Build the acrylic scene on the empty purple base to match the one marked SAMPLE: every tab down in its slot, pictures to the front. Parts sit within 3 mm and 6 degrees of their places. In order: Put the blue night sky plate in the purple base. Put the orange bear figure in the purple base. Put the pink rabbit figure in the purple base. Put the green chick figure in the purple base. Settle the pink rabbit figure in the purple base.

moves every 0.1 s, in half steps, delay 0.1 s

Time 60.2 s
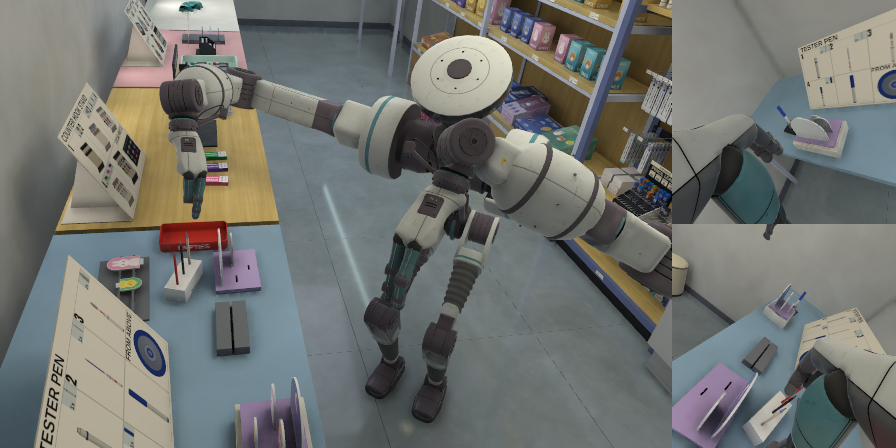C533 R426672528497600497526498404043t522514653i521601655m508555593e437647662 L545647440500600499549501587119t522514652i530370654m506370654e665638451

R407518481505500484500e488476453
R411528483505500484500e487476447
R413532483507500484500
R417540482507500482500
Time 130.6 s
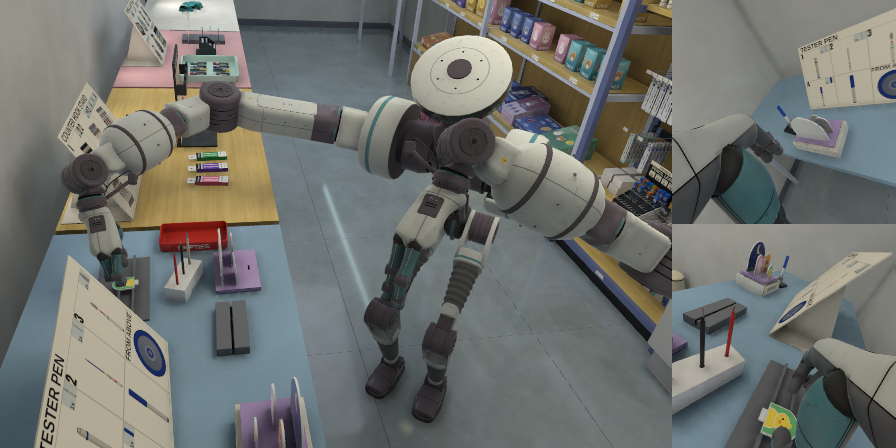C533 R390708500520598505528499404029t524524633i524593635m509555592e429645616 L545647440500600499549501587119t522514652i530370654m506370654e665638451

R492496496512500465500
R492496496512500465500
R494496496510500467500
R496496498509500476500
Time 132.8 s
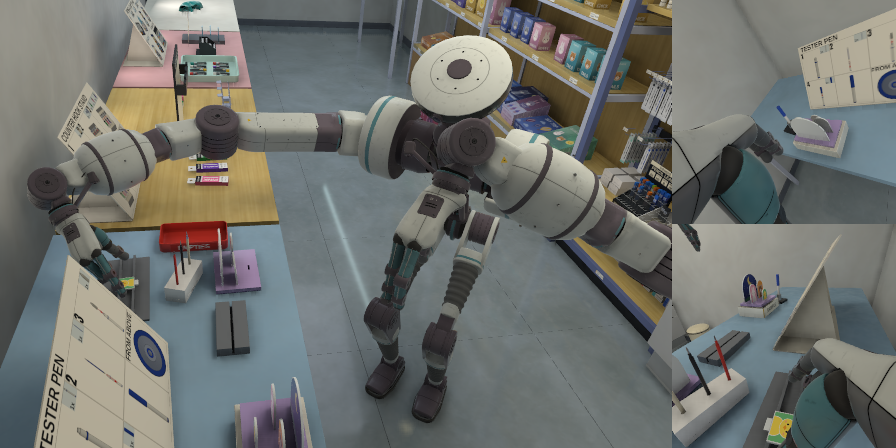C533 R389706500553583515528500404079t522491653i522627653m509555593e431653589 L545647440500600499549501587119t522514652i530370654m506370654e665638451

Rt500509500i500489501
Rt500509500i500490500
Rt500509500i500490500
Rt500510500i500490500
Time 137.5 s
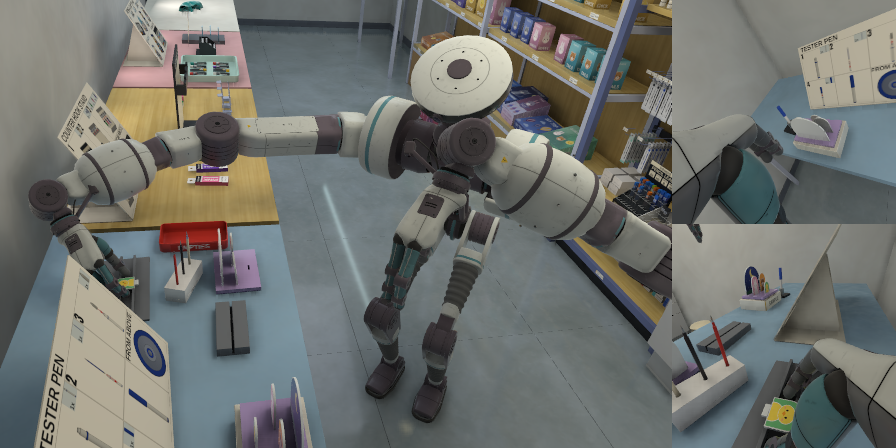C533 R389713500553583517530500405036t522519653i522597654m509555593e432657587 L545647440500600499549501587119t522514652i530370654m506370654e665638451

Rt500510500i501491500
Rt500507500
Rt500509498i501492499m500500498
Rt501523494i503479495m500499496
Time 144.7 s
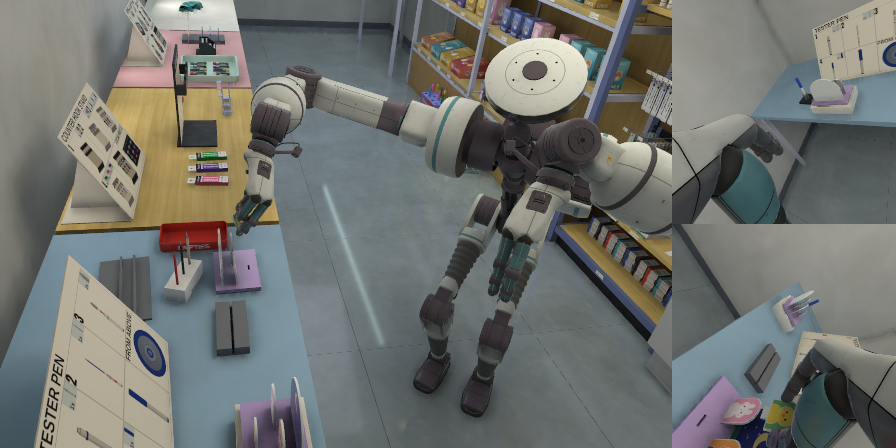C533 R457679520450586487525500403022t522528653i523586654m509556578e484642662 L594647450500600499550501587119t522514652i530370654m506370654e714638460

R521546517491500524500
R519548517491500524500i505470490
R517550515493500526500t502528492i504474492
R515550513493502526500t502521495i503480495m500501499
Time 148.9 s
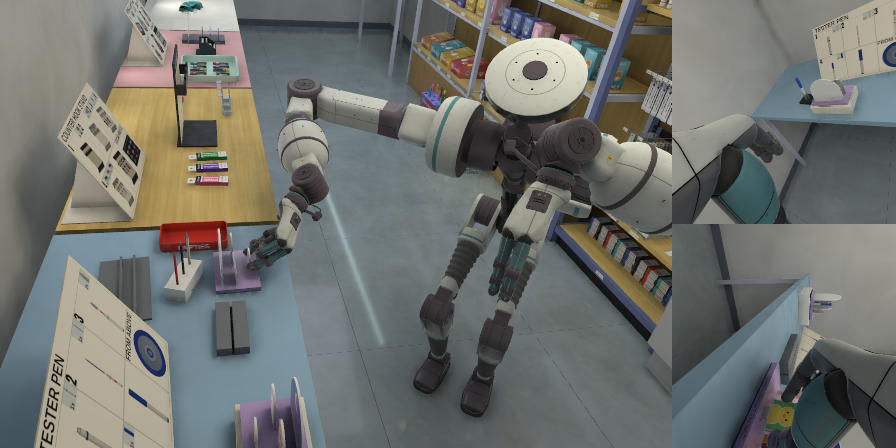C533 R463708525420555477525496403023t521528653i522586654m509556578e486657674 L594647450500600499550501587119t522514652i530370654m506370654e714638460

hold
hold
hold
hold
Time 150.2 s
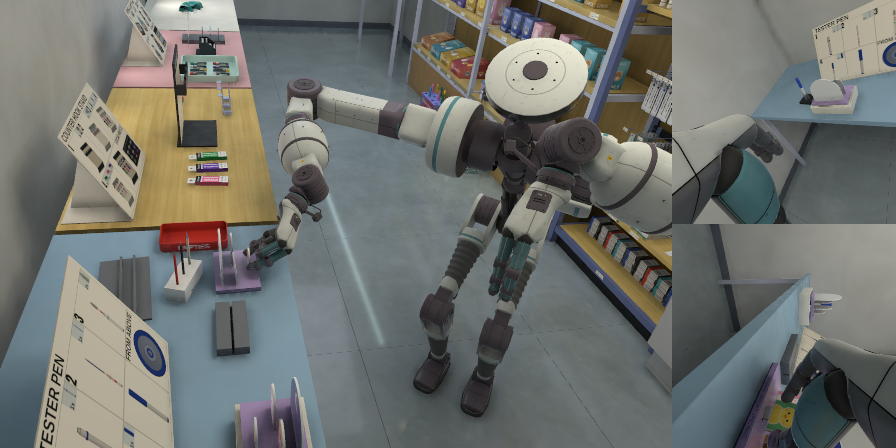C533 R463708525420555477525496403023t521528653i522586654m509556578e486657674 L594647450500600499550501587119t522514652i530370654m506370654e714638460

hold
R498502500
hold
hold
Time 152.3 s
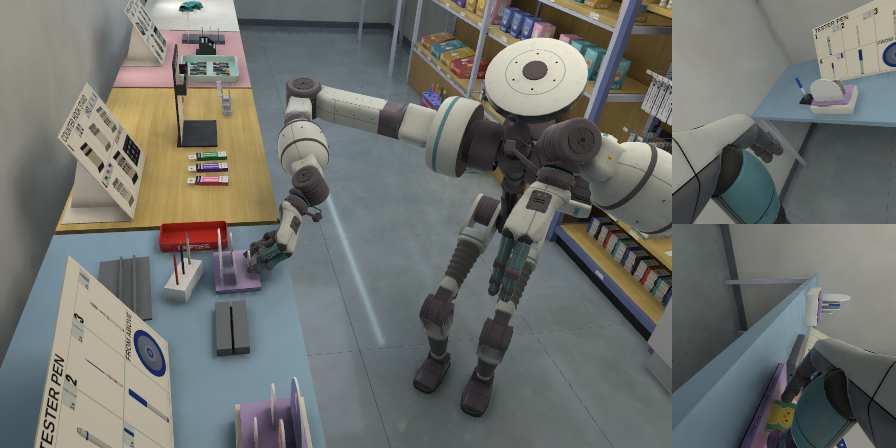C533 R463710525420556480525501403023t522527653i522586654m509556578e486655672 L594647450500600499550501587119t522514652i530370654m506370654e714638460

R500500500t505531491i505470490
hold
hold
hold
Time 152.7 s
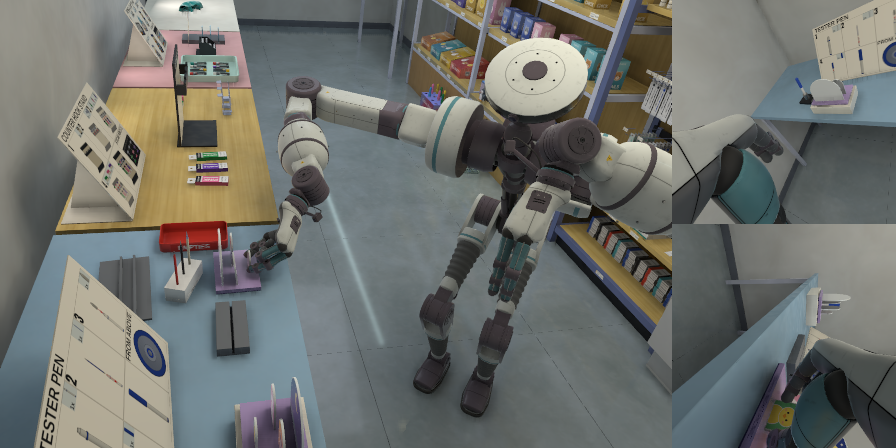C533 R463710525420556480525501403022t522528653i522586654m509556578e486655672 L594647450500600499550501587119t522514652i530370654m506370654e714638460

hold
hold
Rt502516497i502485497
Rt500500499i500499500
Rt500499500i500501500
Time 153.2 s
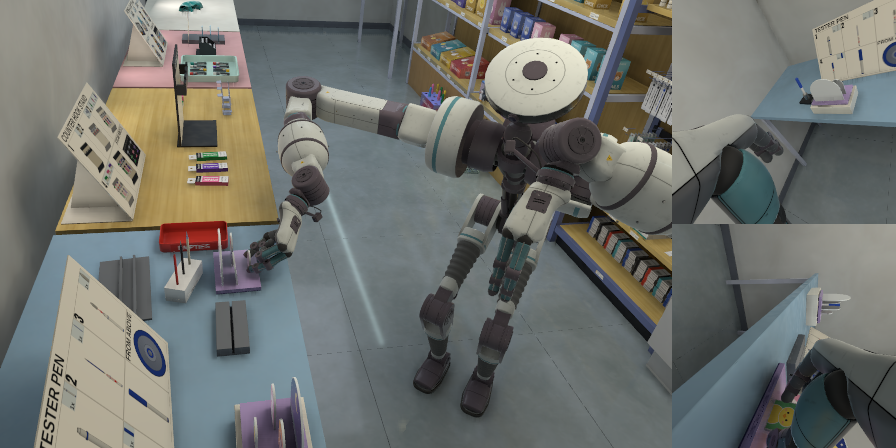C533 R463710525420556480525501403023t522528653i522586654m509556578e486655672 L594647450500600499550501587119t522514652i530370654m506370654e714638460

hold
Rt501500500
Rt501500500i500501500
Rt500496500i499504500
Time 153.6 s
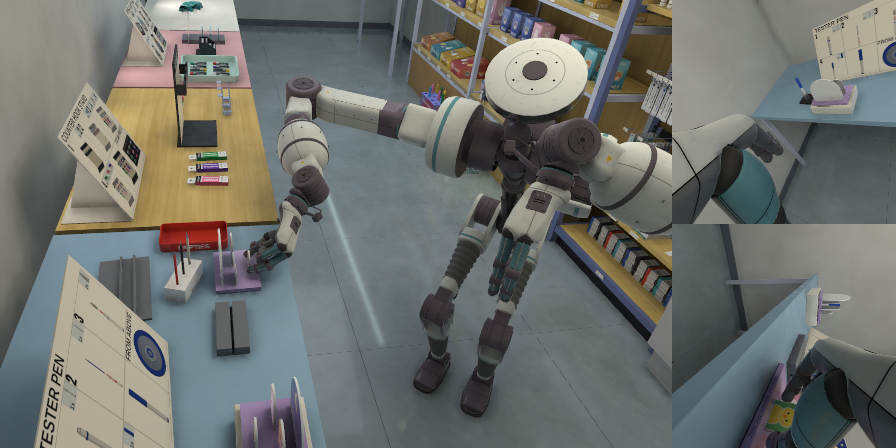C533 R463710525420556480525501403026t522525653i522588654m509556578e486655672 L594647450500600499550501587119t522514652i530370654m506370654e714638460

Rt500496500i499505500
Ri500503500m500500502
Rt500499500m500499507
Rm500500507
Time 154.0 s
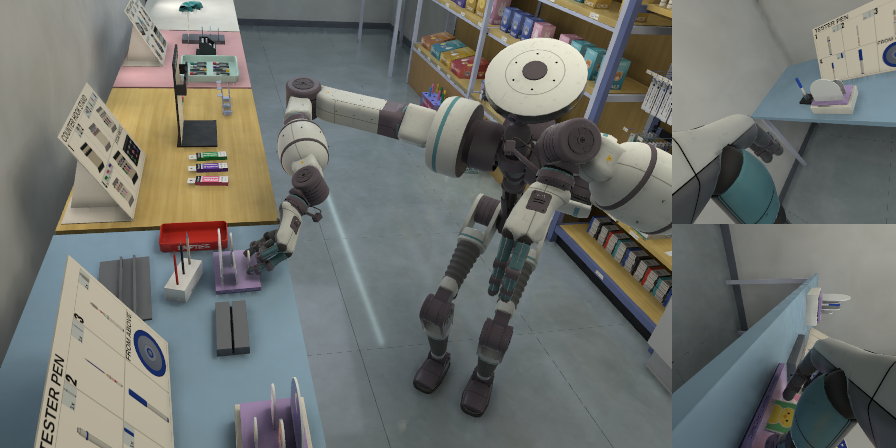C533 R463710525420556480525501403032t522522653i522593654m509556580e486655672 L594647450500600499550501587119t522514652i530370654m506370654e714638460

Rm500500507
Rt500501500m500500507
Rt499501500m500499506
R500498500m500499504
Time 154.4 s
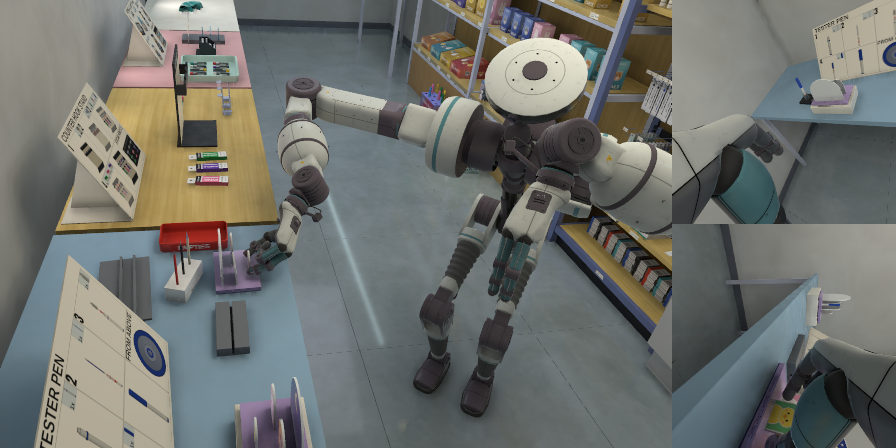C533 R463710525420556480525501403032t522522653i522592654m509555589e486655672 L594647450500600499550501587119t522514652i530370654m506370654e714638460

R502492500i500501500
R506480502
R512468503
R516454503
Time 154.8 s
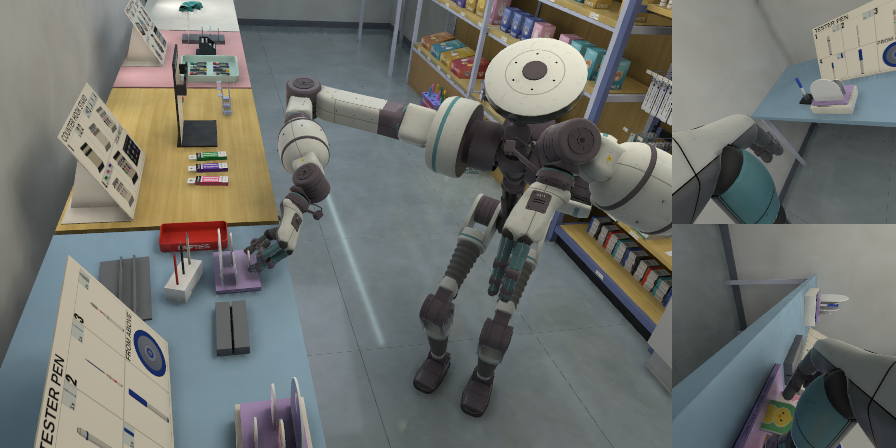C533 R464708525420556479525501403031t521523653i522593654m509554592e486655672 L594647450500600499550501587119t522514652i530370654m506370654e714638460

R520440505
R524430505
R524424507
R524422507
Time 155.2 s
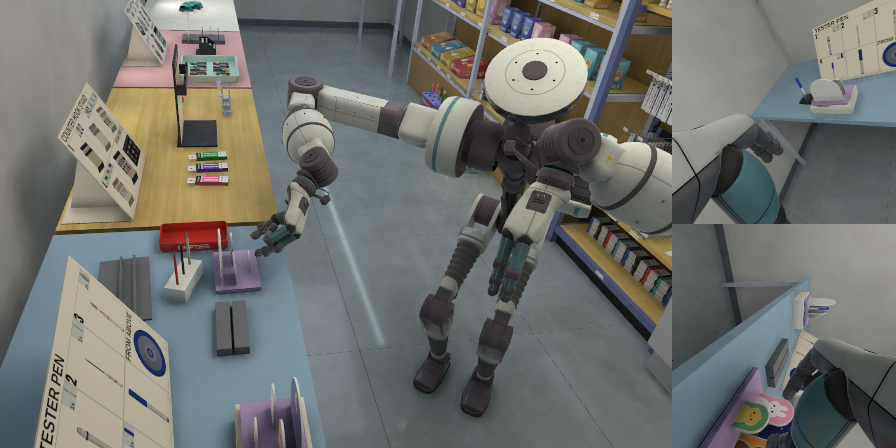C533 R468694526420556479526501403031t521523653i522593654m509554592e487655674 L594647450500600499550501587119t522514652i530370654m506370654e714638460

R524426507
R520436505
R514456503
R508476502
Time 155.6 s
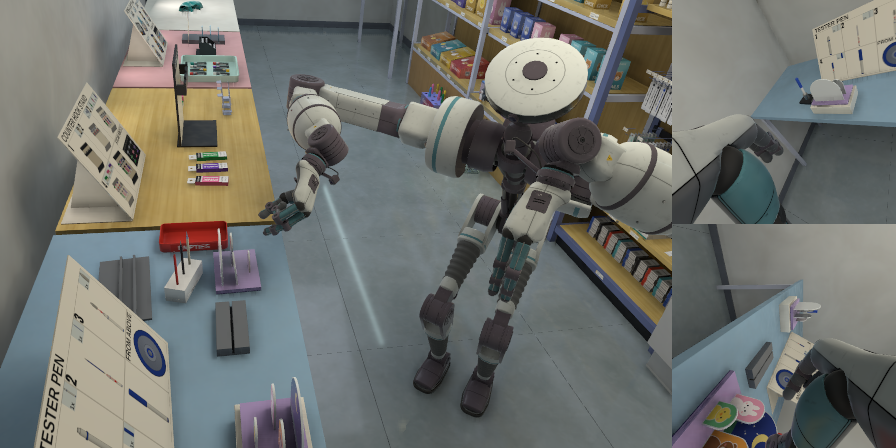C533 R473680528420556479525501403031t521523653i522593654m509554592e487653675 L594647450500600499550501587119t522514652i530370654m506370654e714638460

R504490500
R500498500
hold
hold
R498496498502500496500t500498500i499501500
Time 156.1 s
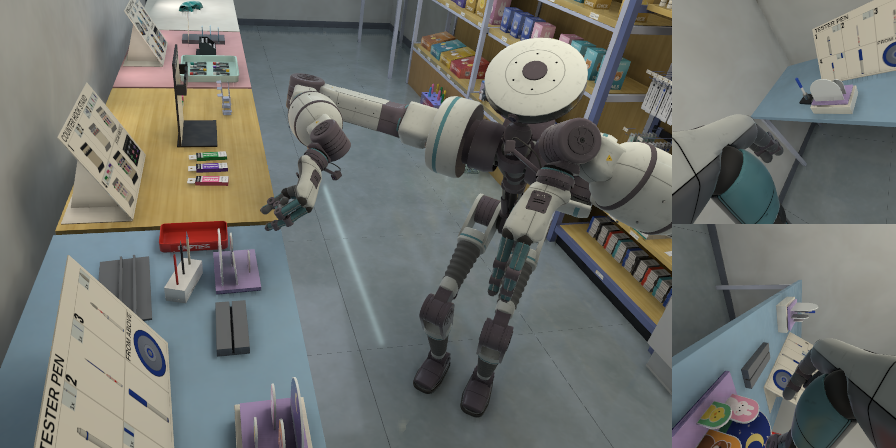C533 R474678528420556480525501403031t521523653i522593654m509554592e487652675 L594647450500600499550501587119t522514652i530370654m506370654e714638460

R494490496503500490500
R488482493503500484500
R481480487505500478500i500501500
R475484481507502474500
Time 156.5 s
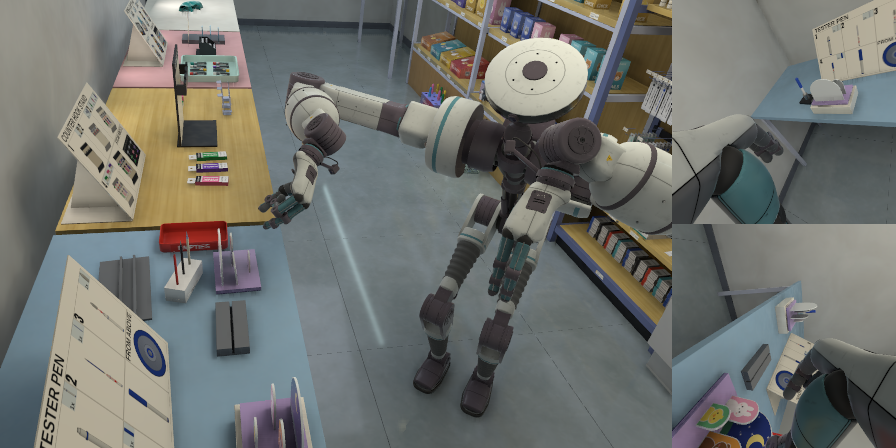C533 R472676527425563481525501403033t521521653i521594655m509554592e487650674 L594647450500600499550501587119t522514652i530370654m506370654e714638460

R471492477507502472500
R469498476507500472500
R469504478507500472500e492480470
R469510478507500472500
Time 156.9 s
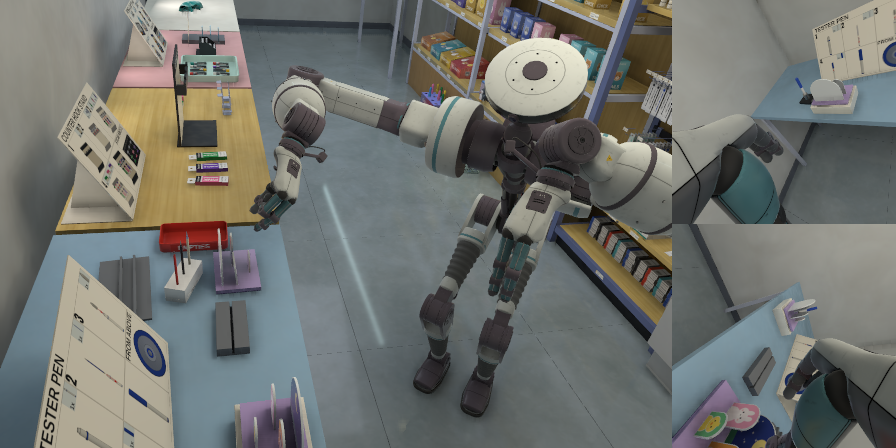C533 R467675522439578485525501403033t521521653i521595655m509554592e485644668 L594647450500600499550501587119t522514652i530370654m506370654e714638460

R469514480507500472500
R469514480507502472500
R471518479507502472500
R473520481507500472500
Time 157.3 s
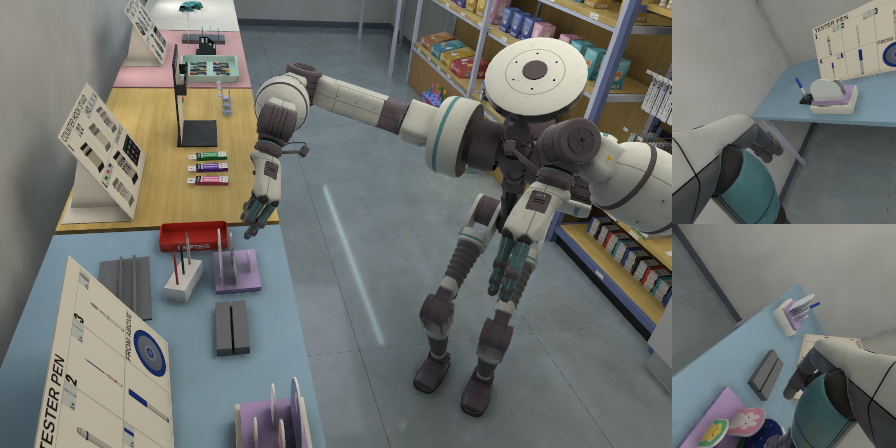C533 R461678518457590489524500403033t521521653i521595655m509554592e484640661 L594647450500600499550501587119t522514652i530370654m506370654e714638460

R473522481507500474500
R475524483507502474500
R477526483507502474500
R481528487505500476500
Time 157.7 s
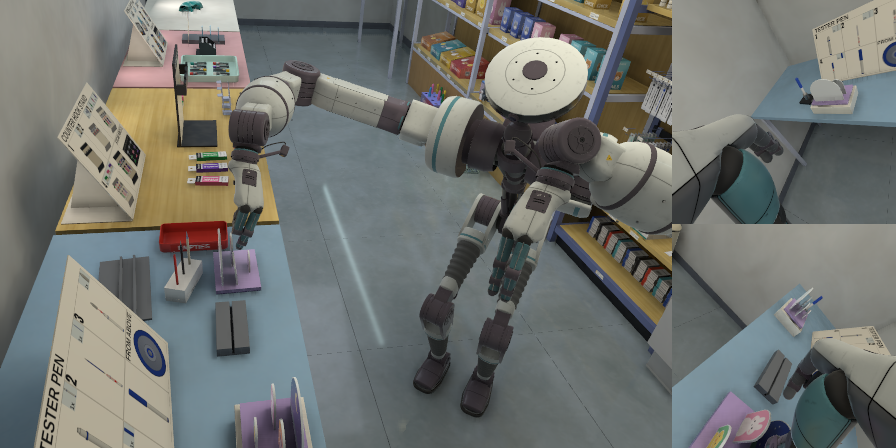C533 R457683515474596493524500403033t521521653i521595655m509554592e482636653 L594647450500600499550501587119t522514652i530370654m506370654e714638460

R485528491503500482500
R490524497503500490500
R496516498
hold
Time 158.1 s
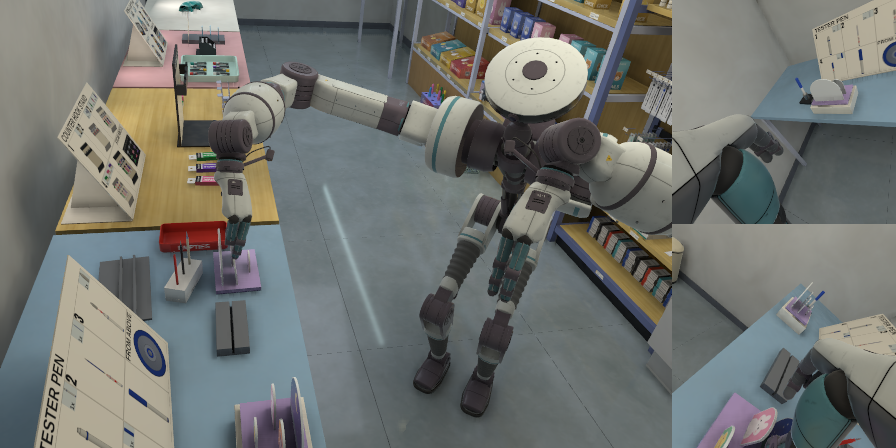C533 R454689513487599497524500403033t521521653i521595655m509554592e481636648 L594647450500600499550501587119t522514652i530370654m506370654e714638460

hold
hold
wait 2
R498502500
R498506500
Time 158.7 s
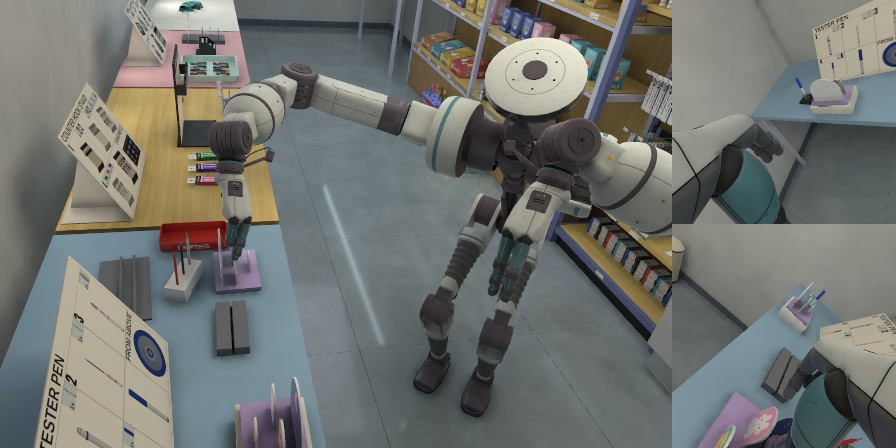C533 R454689513487599497524500403033t521521653i521595655m509554592e481636647 L594647450500600499550501587119t522514652i530370654m506370654e714638460

R500508500
R500510500
R498510500
R498510500
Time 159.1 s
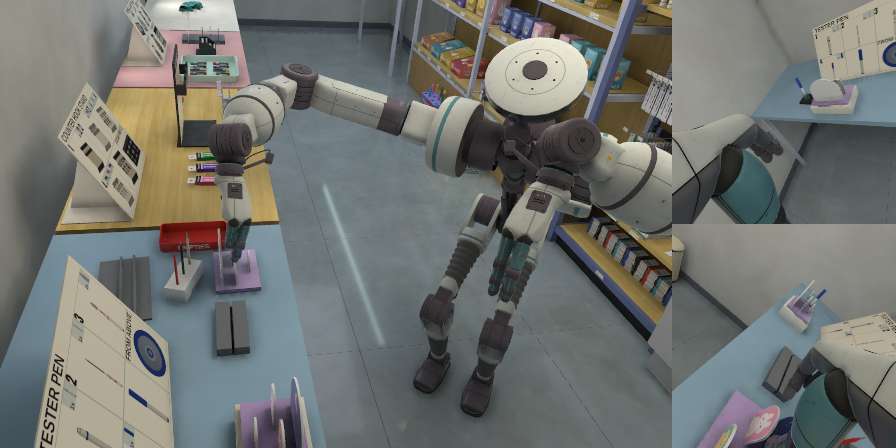C533 R454691513487599497524500403033t521521653i521595655m509554592e481637647 L594647450500600499550501587119t522514652i530370654m506370654e714638460

R498510500
R500512500
R500512500
R500510500
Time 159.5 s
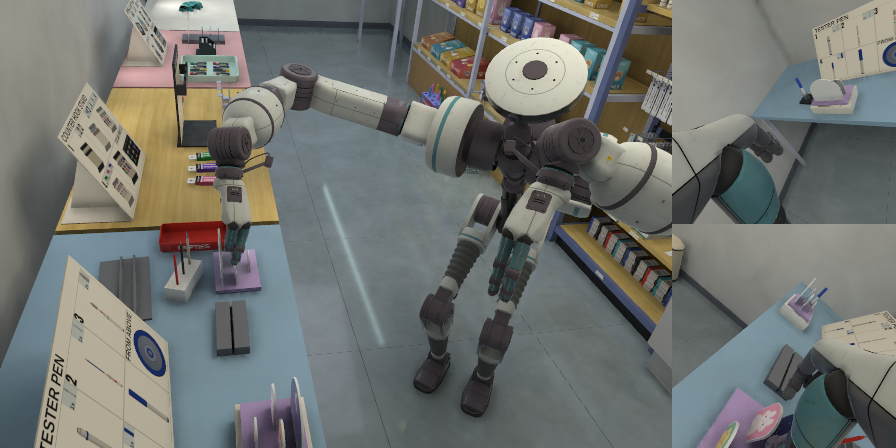C533 R454693513487599497524500403033t521521653i521595655m509554592e481637647 L594647450500600499550501587119t522514652i530370654m506370654e714638460

R500510500
R500510500
R500510500
R500510500
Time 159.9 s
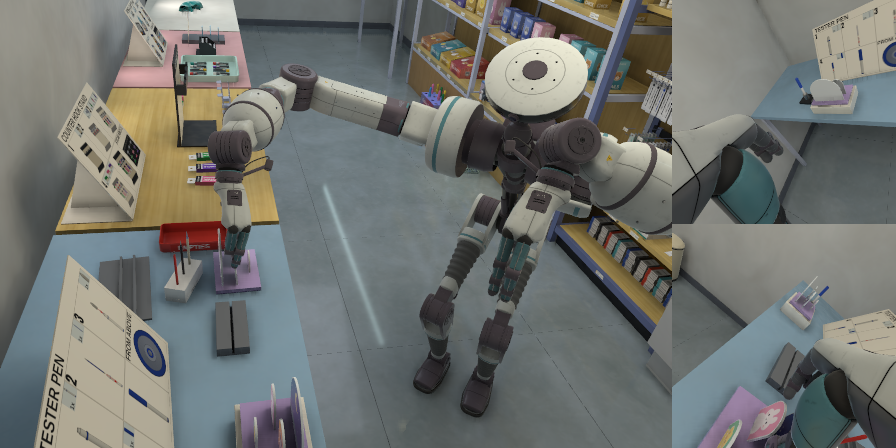C533 R454696513487599497524500403033t521521653i521595655m509554592e481638647 L594647450500600499550501587119t522514652i530370654m506370654e714638460

R500508500
R500506500
hold
hold
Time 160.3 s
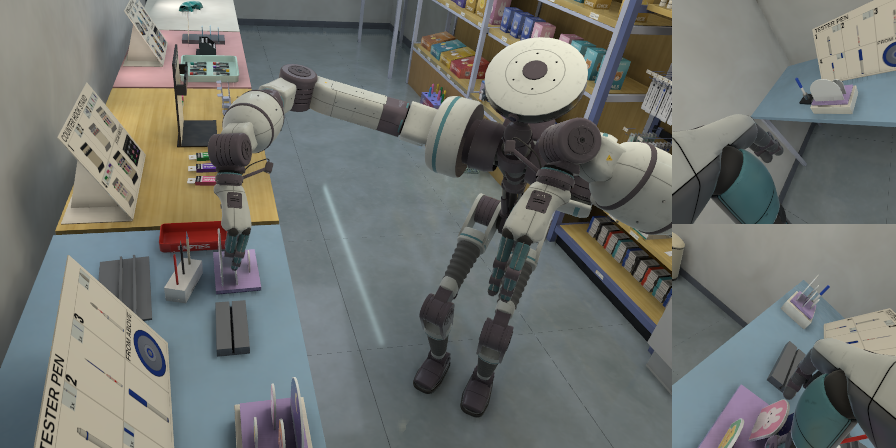C533 R454697513487599497524500403033t521521653i521595655m509554592e481638647 L594647450500600499550501587119t522514652i530370654m506370654e714638460

hold
Rt500504500i500497500
Rt500505500i500495500
Rt500505500
Rt500504500i500495500
Rt500504500i500501500
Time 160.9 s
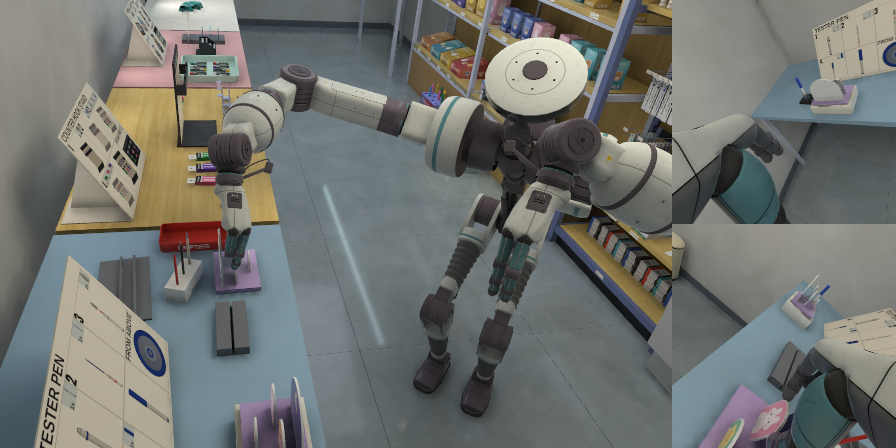C533 R454697513487599497524500403027t521525653i522591655m509554592e481638647 L594647450500600499550501587119t522514652i530370654m506370654e714638460

Ri500501500
Rt500501500i500497500
Rt501503499i501492499m500500497
Rm500499496
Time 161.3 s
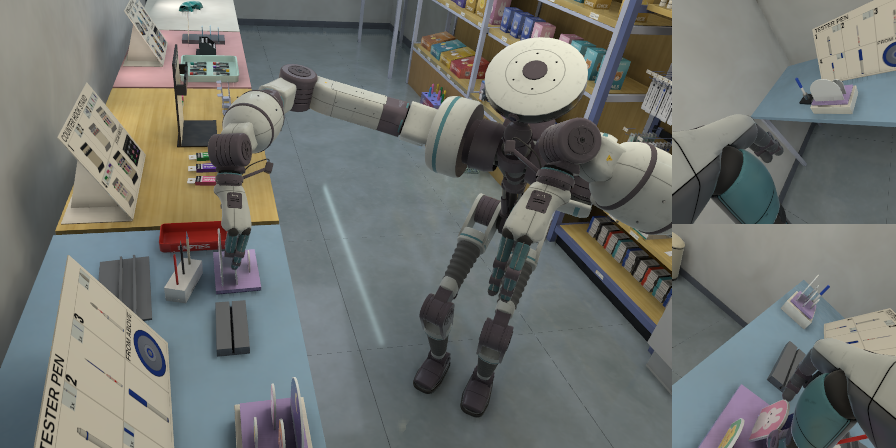C533 R454697513487599497524500403024t521528653i522591655m509554592e481638647 L594647450500600499550501587119t522514652i530370654m506370654e714638460

R500502500t501505499i501493499m500500496
Rt500506499m500500496
Rm500500496
Rm500500496
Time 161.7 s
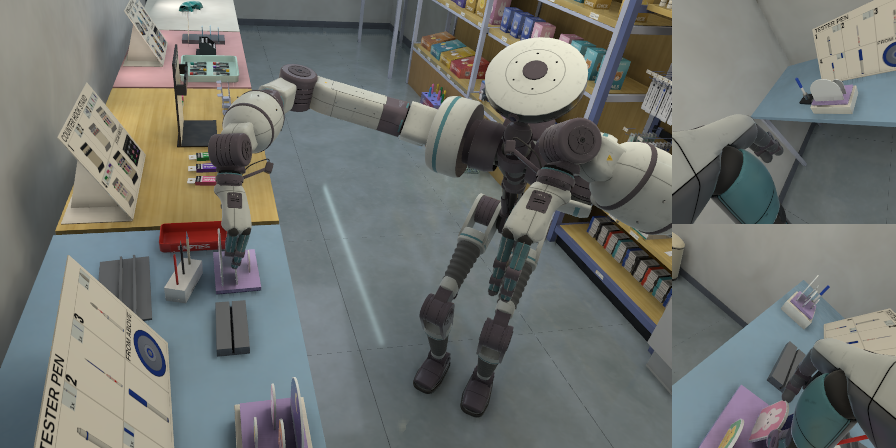C533 R454697513487599497524500403023t522528653i522589655m509554587e481638647 L594647450500600499550501587119t522514652i530370654m506370654e714638460

Rm500500496
R502502502
R504502502m500501498
R504502502
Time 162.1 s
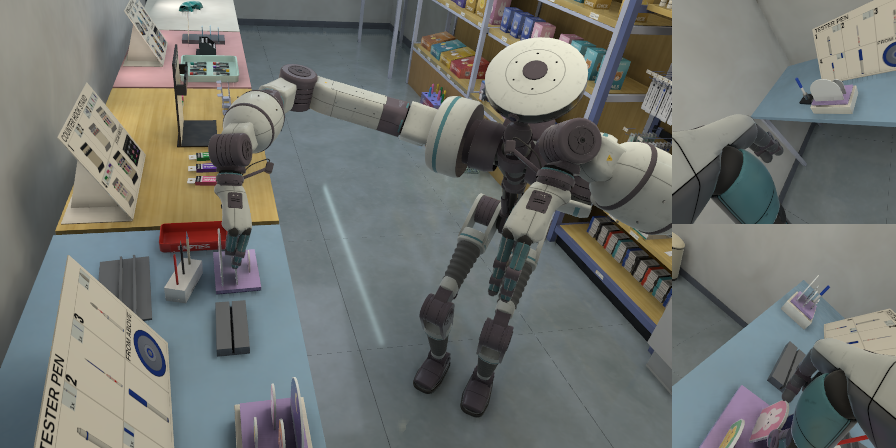C533 R454697513487599497524500403023t521528653i522589655m509554582e481638648 L594647450500600499550501587119t522514652i530370654m506370654e714638460

R504502502
R504502502
hold
hold
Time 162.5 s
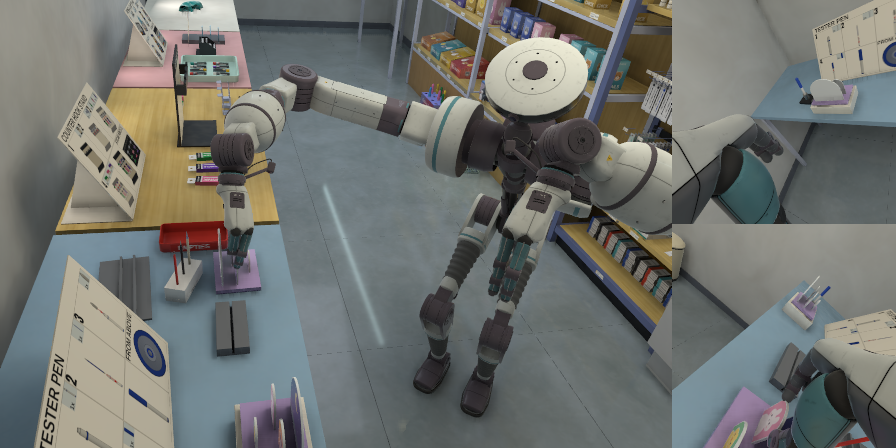C533 R455697513487599497524500403023t521528653i522589655m509555581e481638648 L594647450500600499550501587119t522514652i530370654m506370654e714638460

hold
Rt500502500i500497500
Rt500499500i500499500
Ri500501500
Rt500499500
Rt500499500i500501500
Rt500498500
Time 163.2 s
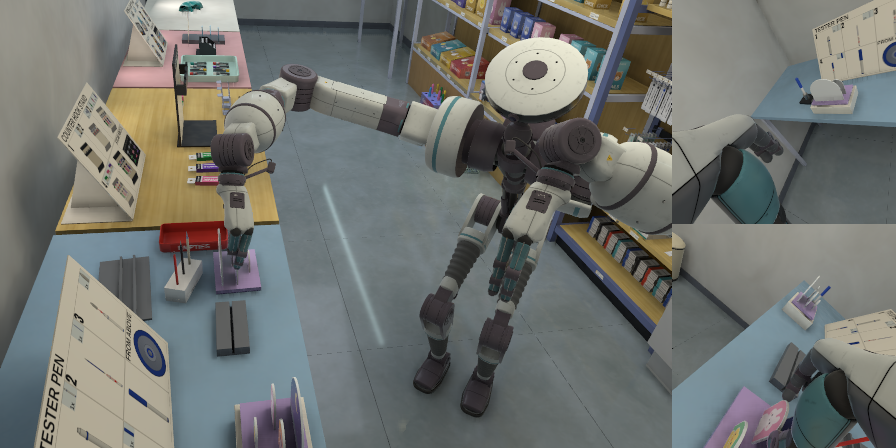C533 R455697513487599497524500403026t521527653i522591655m509555581e481638648 L594647450500600499550501587119t522514652i530370654m506370654e714638460

R500500500t500496500i500503500
Ri499504500
hold
Rt500498500i500501500m500499504
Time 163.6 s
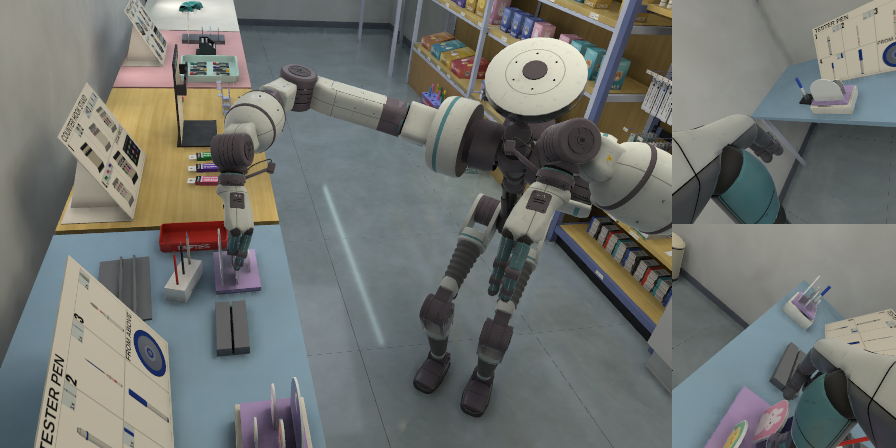C533 R455697513487599497524500403031t521524653i521595655m509555581e481638648 L594647450500600499550501587119t522514652i530370654m506370654e714638460

Rm500500507
Rm500500508
Rt501499501m500500506
Rm500500504
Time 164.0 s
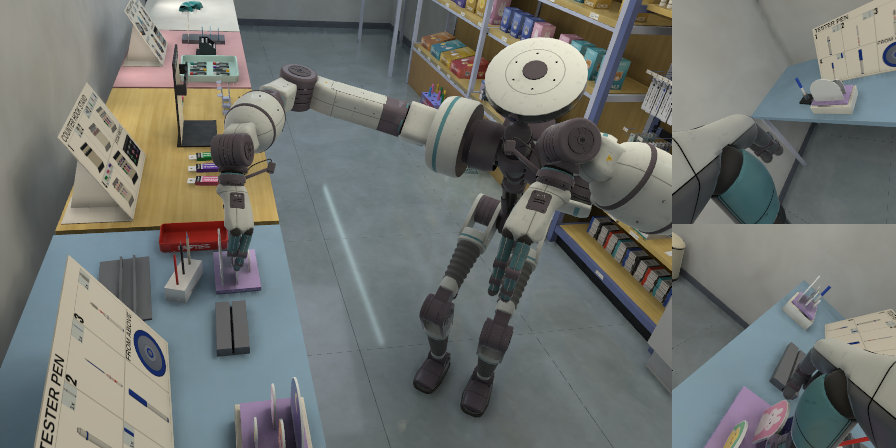C533 R455697513487599497524500403032t521522653i521595655m509554588e481638648 L594647450500600499550501587119t522514652i530370654m506370654e714638460

hold
Rm500500502
R500496500
R500492500
R500482500
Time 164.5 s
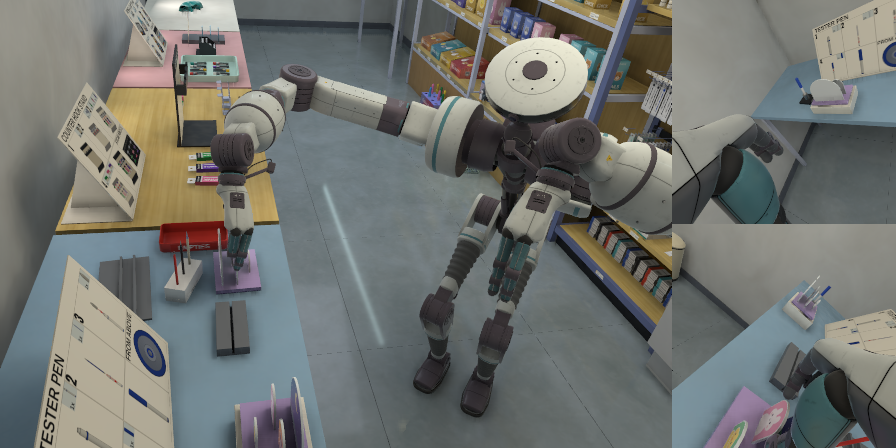C533 R455697513487599497524500403033t522521654i521595655m509554593e481638648 L594647450500600499550501587119t522514652i530370654m506370654e714638460

R500472500
R500462500
R502456500
R506454502498500506500e502496508
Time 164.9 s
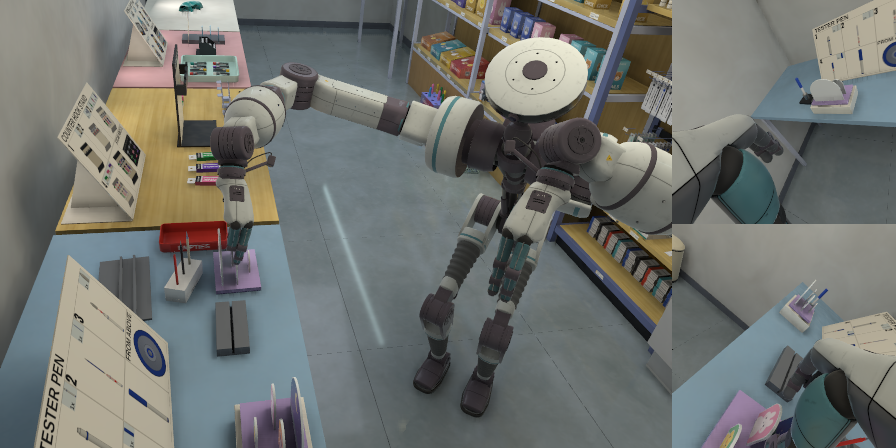C533 R455692513487599497524500403033t522521654i521595655m509554593e481637648 L594647450500600499550501587119t522514652i530370654m506370654e714638460

R510456507495500514500
R517464515495502522500
R525468519494500530500
R529476521492500534500
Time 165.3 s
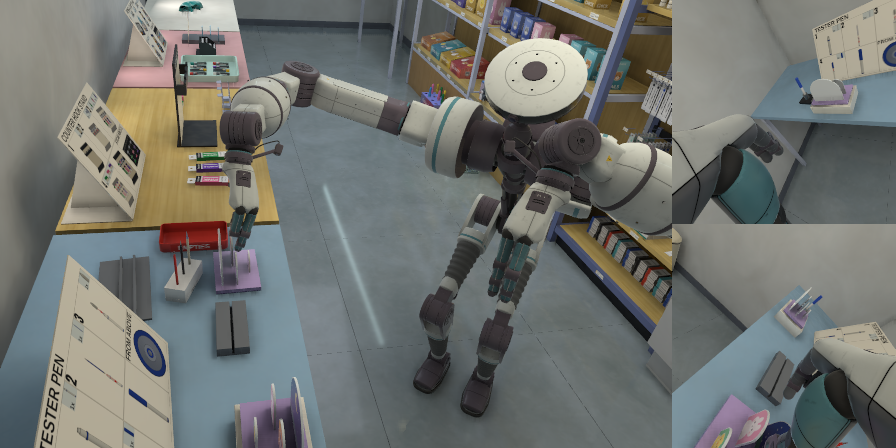C533 R457682515478597494524500403033t522522654i521595655m509554593e482636652 L594647450500600499550501587119t522514652i530370654m506370654e714638460

R529478521490500535500
R531484522492500534500
R533490526492500536500
R536494528492500536500
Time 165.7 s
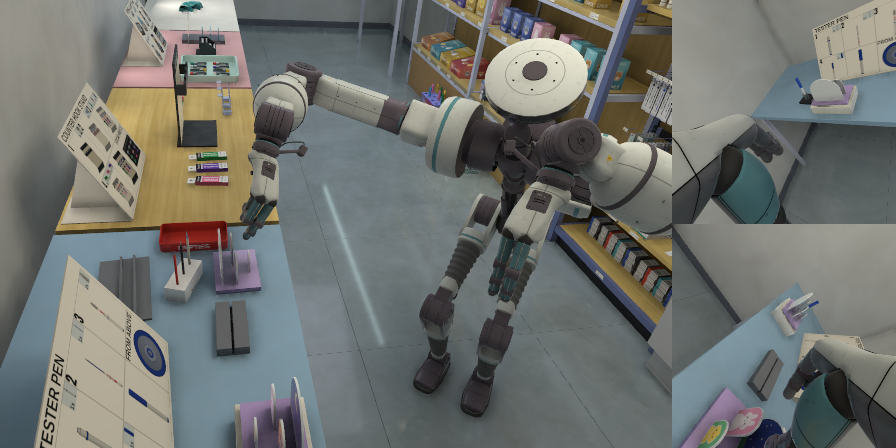C533 R462677519454588489523500403033t522521654i521595655m509554593e484639662 L594647450500600499550501587119t522514652i530370654m506370654e714638460

R538494528492500536500
R540496528492500534500
R538498528492498534500
R529498524492498530500
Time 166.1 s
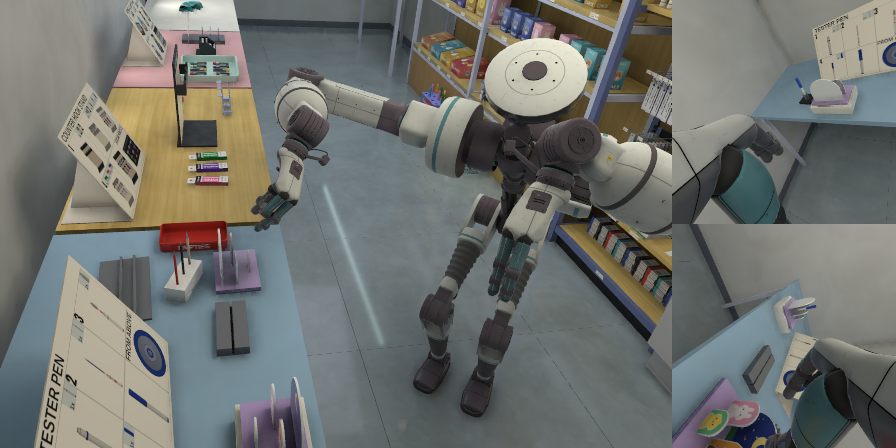C533 R469675525433572484523500403033t522521654i521595655m509554593e486646670 L594647450500600499550501587119t522514652i530370654m506370654e714638460

R521498517495500520500
R513500509499500512500
hold
hold
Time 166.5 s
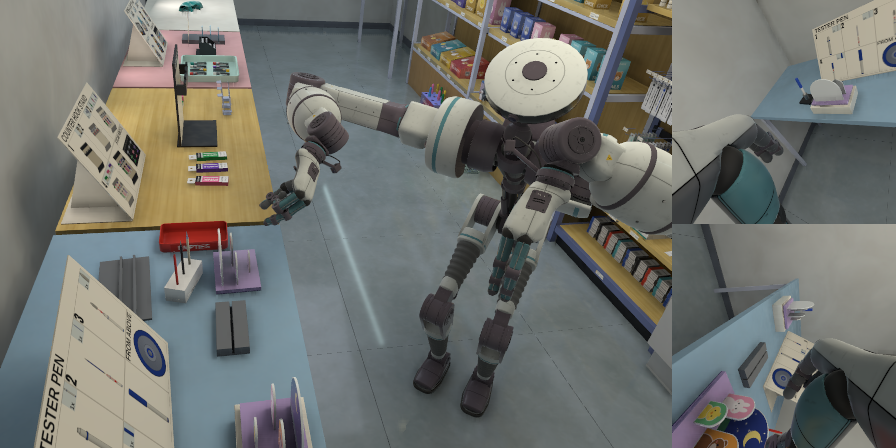C533 R474674528422559481524500403033t522521654i521595655m509554593e487651674 L594647450500600499550501587119t522514652i530370654m506370654e714638460

hold
hold
hold
hold
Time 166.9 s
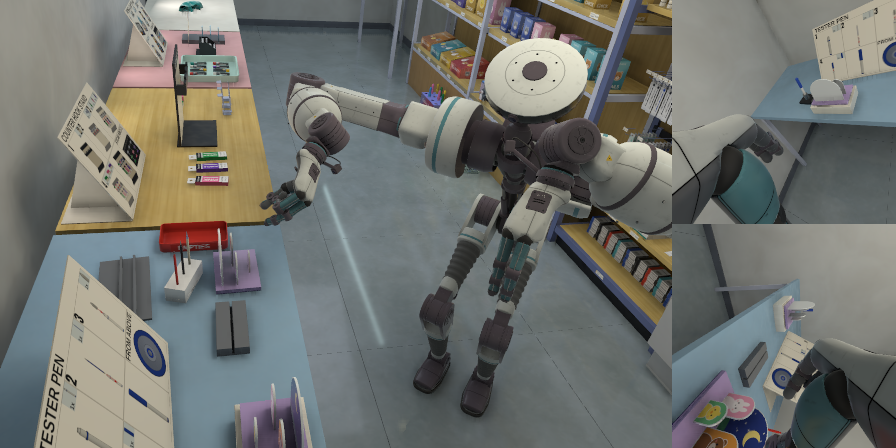C533 R474674528421559481524500403033t522521654i521595655m509554593e487651674 L594647450500600499550501587119t522514652i530370654m506370654e714638460

hold
hold
hold
hold
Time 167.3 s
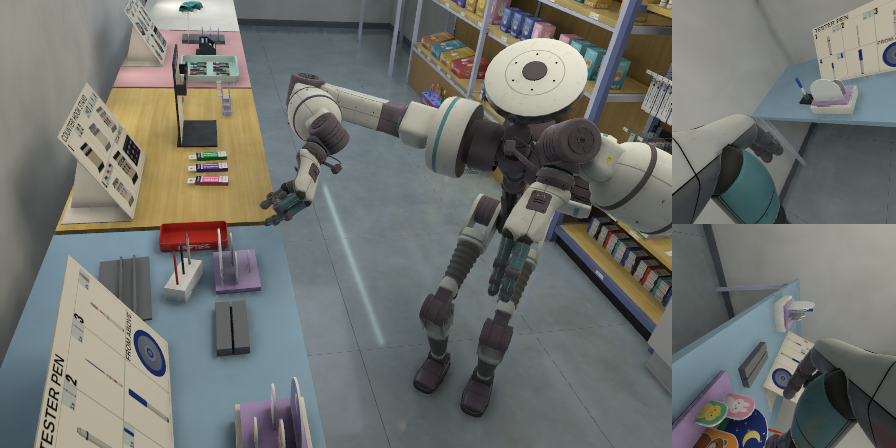C533 R474674528421559481524500403033t522521654i521595655m509554593e487651674 L594647450500600499550501587119t522514652i530370654m506370654e714638460

done
